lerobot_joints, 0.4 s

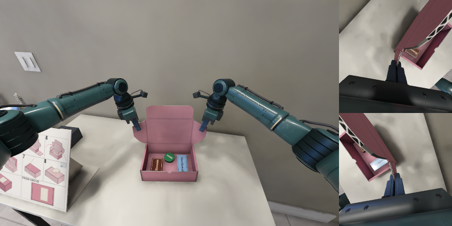R joints 75 26 -64 64 79 -90 -34, 599 -154 965, 6 24 -97, 93 -37 -3, 2. L joints 86 25 -86 60 96 -80 -36, 607 138 965, 5 -24 -97, -94 -34 3, 2. Torso joints 412. Base. Camera 118 -1 1361, 84 -1 -54, -1 -100 0
{"right_j1.pos": 74.5, "right_j2.pos": 26.3, "right_j3.pos": -64.2, "right_j4.pos": 64.4, "right_j5.pos": 78.7, "right_j6.pos": -89.7, "right_j7.pos": -34.2, "right_grip.pos": 2, "left_j1.pos": 85.8, "left_j2.pos": 25.0, "left_j3.pos": -86.0, "left_j4.pos": 59.8, "left_j5.pos": 95.7, "left_j6.pos": -79.7, "left_j7.pos": -36.4, "left_grip.pos": 2, "t1.pos": 412.4, "forward.pos": 0.0, "left.pos": 0.0, "turn_left.pos": 0.0}

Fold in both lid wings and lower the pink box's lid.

{"right_j1.pos": 72.0, "right_j2.pos": 29.3, "right_j3.pos": -63.9, "right_j4.pos": 77.5, "right_j5.pos": 71.6, "right_j6.pos": -88.2, "right_j7.pos": -0.4, "right_grip.pos": 0, "left_j1.pos": 88.4, "left_j2.pos": 28.7, "left_j3.pos": -90.8, "left_j4.pos": 73.2, "left_j5.pos": 90.5, "left_j6.pos": -74.4, "left_j7.pos": -0.8, "left_grip.pos": 0, "t1.pos": 408.1, "forward.pos": 0.1, "left.pos": 0.1, "turn_left.pos": 0.0}
